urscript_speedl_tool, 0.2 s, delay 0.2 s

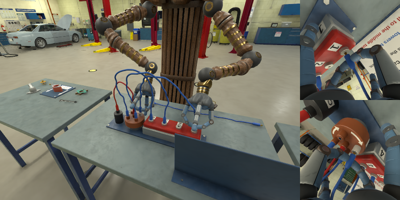R -71 472 678, -26 74 -63, 93 3 -36, 10, tips 0 -15 162, 115 0 177, 0 14 161, -127 0 172. L 212 471 518, -28 76 -59, 91 2 -40, 10, tips 0 15 161, 116 0 177, -1 -15 161, -116 0 177. Base. Camera 592, -1 51 86, 100 2 0

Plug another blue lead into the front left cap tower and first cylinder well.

speedl(in_tool([0.019, 0.002, 0.020, 0.00, 0.00, 0.00]), a=5) # right
rq_move(255) # right
set_thumb([0.000, 0.000, 0.000]) # right
set_index([0.000, 0.000, 0.000]) # right
set_middle([0.000, -0.002, -0.006]) # right
set_ring([0.000, 0.000, 0.000]) # right
speedl(in_tool([0.021, 0.000, 0.022, 0.00, 0.00, 0.00]), a=5) # left
rq_move(255) # left
set_thumb([0.000, -0.005, -0.003]) # left
set_index([0.000, 0.000, 0.000]) # left
set_middle([0.000, 0.000, 0.000]) # left
set_ring([0.000, 0.000, 0.000]) # left
set_base([0.000, 0.000, 0.00])
